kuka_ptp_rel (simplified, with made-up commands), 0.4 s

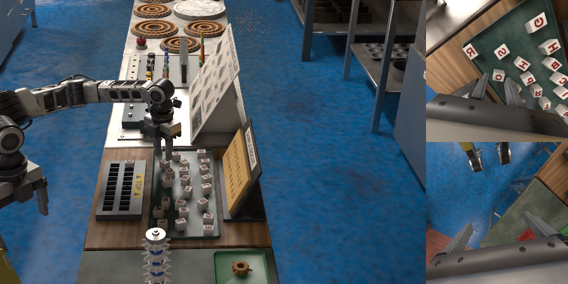R joints 112 14 -87 89 -68 98 -103, 404 -2 230, 0 0 -100, 0 100 0, 110. L joints -49 67 63 95 76 -102 -108, 248 598 51, 0 1 -100, 100 -5 0, 35. Torso joints 325. Base. Camera 1329 -547 1020, -53 68 -51, 78 62 2

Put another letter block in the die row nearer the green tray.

L: PTP_REL {A1 0.10, A2 0.24, A3 -0.77, A4 -0.20, A5 0.06, A6 0.66, A7 0.20}
